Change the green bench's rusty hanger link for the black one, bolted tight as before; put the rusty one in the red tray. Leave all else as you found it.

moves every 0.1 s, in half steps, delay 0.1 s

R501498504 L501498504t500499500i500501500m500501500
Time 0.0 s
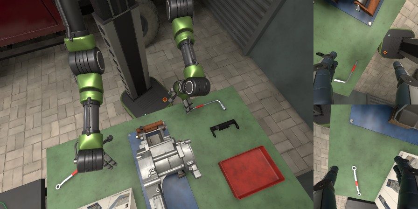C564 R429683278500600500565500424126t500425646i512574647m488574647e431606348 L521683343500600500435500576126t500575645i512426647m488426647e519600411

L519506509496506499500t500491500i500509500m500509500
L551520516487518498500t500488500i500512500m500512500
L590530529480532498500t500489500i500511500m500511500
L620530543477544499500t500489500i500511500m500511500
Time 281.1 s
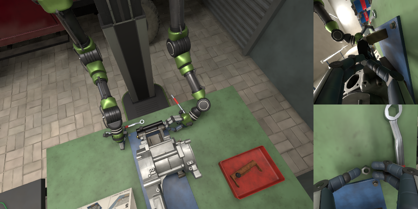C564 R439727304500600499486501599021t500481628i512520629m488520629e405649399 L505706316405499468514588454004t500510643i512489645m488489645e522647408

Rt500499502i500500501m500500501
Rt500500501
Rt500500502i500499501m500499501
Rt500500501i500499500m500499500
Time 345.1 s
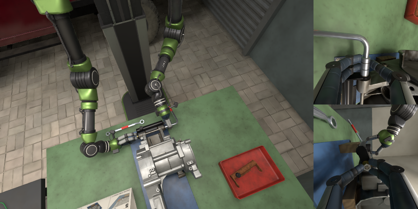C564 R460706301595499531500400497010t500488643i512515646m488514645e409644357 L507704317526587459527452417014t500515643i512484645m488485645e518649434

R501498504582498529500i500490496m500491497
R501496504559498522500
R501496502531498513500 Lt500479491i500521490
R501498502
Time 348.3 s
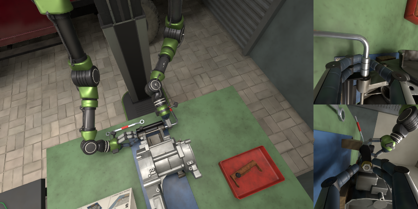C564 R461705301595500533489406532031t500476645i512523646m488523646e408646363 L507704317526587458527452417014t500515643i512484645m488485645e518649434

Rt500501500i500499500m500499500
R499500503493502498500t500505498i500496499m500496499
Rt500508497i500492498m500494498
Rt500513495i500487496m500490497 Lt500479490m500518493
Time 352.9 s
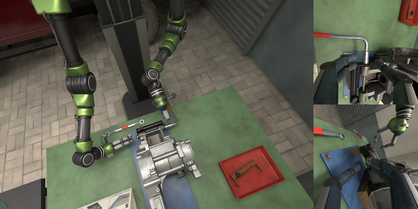C564 R452706298588519543526404490024t500480645i512520647m488520647e408641350 L504692324526587458527452417039t500529645i512472647m488473647e522647441

R493492490425462521500
R498488492427460521500 L501498504
R501480497427460521500
R501472504427460522500
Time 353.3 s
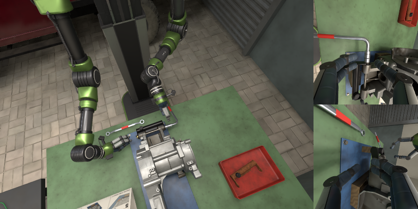C564 R449706296574549546534414537024t500480645i512520647m488520647e410645361 L504690326526587458527452417039t500529645i512472647m488472647e523647442

R504462511427464522500
R506454519428464524500
R511446528429466526500
R515440535429466528500
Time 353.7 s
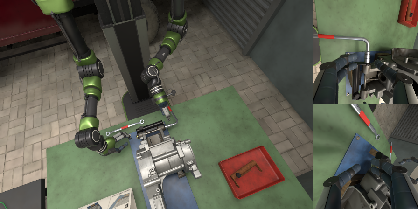C564 R449701296556575534531442576024t500480645i512520647m488520647e411648376 L504690326526587458527452417039t500529645i512472647m488472647e523647442

R521436540432468529500
R525436540437470528500
R526442536447474525500
R521454529458480519500
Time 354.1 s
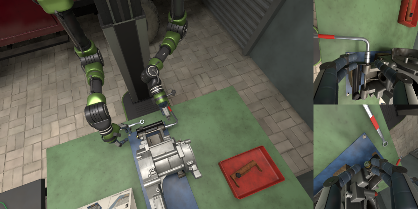C564 R452691301537592509521482596024t500480645i512520647m488520647e407649394 L504690326526587458527452417039t500529645i512472647m488472647e523647442

R514470519473486513500
hold
R502494506
R499498503500500500500
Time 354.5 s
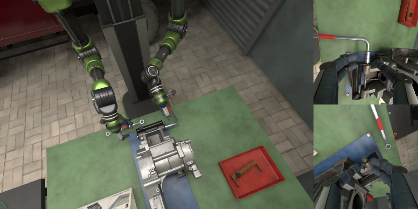C564 R455685305528596494512503599024t500480645i512520647m488520647e403648401 L504690327526587458527452417039t500529645i512472647m488472647e522647442

hold
hold
R501496502 L499496503
R501484502e500484500 L499484503e500486500
R501466502e500466500 L499466503e500468500
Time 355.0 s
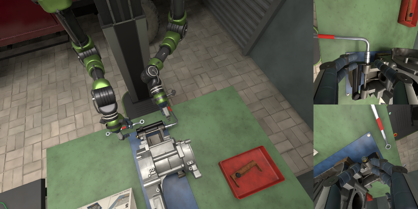C564 R454685305528596494512503599024t500480645i512520647m488520647e403648401 L504690326526587458527452417039t500529645i512472647m488472647e522647442

R501452502e500450500 L501450502e500452500
R499448503e500446500 L501448502e500446500
R499456503e500454500 L501456502e499454498
R499472503e500470500 L499472503e499472498
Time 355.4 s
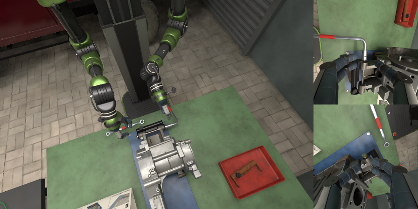C564 R455679305528596494512503599024t500480645i512520647m488520647e403642401 L504683326526587458527452417039t500529645i512472647m488472647e523641442

hold
hold
L500498500
hold
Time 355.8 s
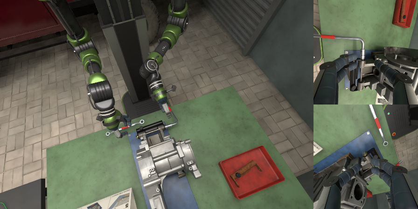C564 R454675305528596494512503599024t500480645i512520647m488520647e403638401 L504680327526587458527452417039t500529645i512472647m488472647e523637442

hold
hold
B497503500
B489512500
B478525501
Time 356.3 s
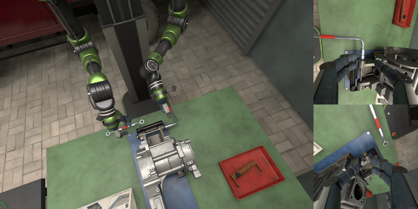C564 R455675305528596494512503599024t500480645i512520647m488520647e403638402 L504680326526587458527452417039t500529645i512472647m488472647e523637442

B470534502
B469535502
B474529501
B484517500
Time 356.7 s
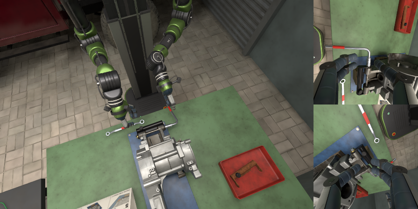C564 R463675319528596494511503599024t500480645i512520647m488520647e411638416 L512680341527587458527452417039t500529645i512472647m488472647e531637457

hold
hold
hold
hold
